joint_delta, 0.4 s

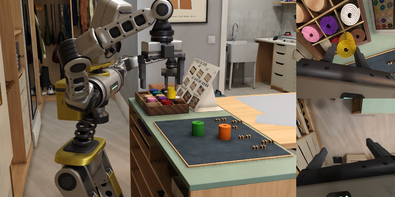R joints 163 50 -141 72 -55 115 -116, 378 -413 391, 0 0 -100, 81 59 0, 110. L joints 85 100 -72 85 -90 103 61, 280 612 146, 0 -1 -100, 97 -24 0, 49. Torso joints 425. Base. Camera 532 -1431 602, -18 95 -24, 98 19 -1

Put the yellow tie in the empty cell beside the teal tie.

R500501500502500499501500 L534578473408472506326499 B500500500
